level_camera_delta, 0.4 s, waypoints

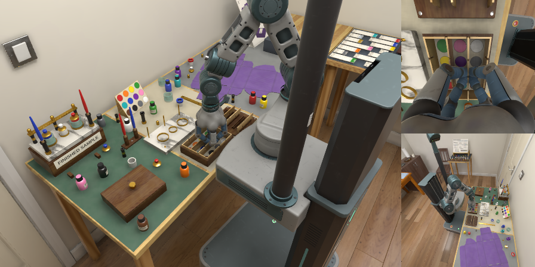R 13 791 842, 0 100 2, 13 2 -99, 2, tips 0 -10 156, 11 0 156, 0 11 156, -11 0 156. Base. Camera 1595, -2 67 74, 100 3 0

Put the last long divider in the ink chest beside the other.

R500509500500500500498t500520487i471500479m500470478r531500477
